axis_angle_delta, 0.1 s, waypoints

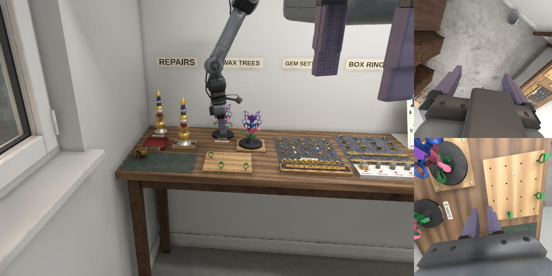R 116 -542 100, -13 8 -99, 32 95 4, 21. L 292 448 562, 0 0 -100, 0 -100 0, 94. Base. Camera 514 715 628, -23 -89 -39, -97 25 -1

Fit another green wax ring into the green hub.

right position: 5.6 5.8 -3.0; rotation: -0.40 -0.91 -0.12 16.3
left position: 0.0 0.0 -0.1
base: 0.0 0.0 0.0
